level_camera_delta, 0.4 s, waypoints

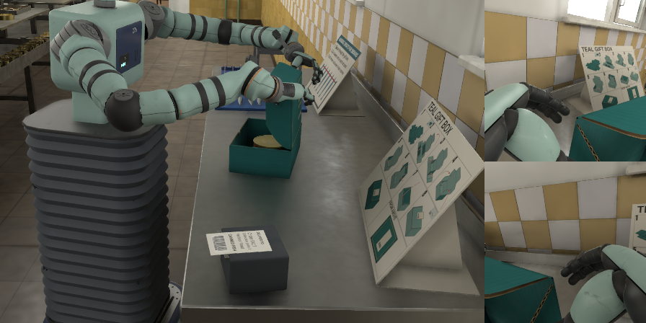R 142 390 1354, 9 60 80, 99 -11 -3, 62, tips 11 2 104, 18 76 105, 3 76 105. L 192 390 1586, -24 60 -76, -92 11 38, 63, tips 11 -2 104, 18 -77 106, 3 -77 105. Base. Camera 610, 1 39 92, 100 -3 0

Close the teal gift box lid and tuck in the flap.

R460508523492495463455t504533495i499478498m500488499 L455508495493505463456t503466494i499521498m500513499 B500500500
